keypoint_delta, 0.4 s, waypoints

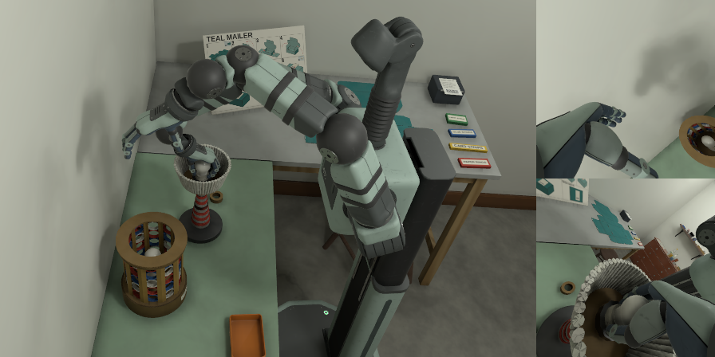R -67 1123 1133, -1 100 -1, 95 1 30, 32, tips 13 17 105, 17 61 105, 4 62 106, -10 53 101. L -144 751 815, 0 100 0, 99 0 11, 81, tips 13 10 103, 18 -89 104, 3 -89 105, -11 -90 102. Base. Camera 1368, 8 70 71, 99 -11 0

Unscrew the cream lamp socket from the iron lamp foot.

R501496498494500523507500481t499498500i500503500m501502500r500502500 L500500499 B500500500
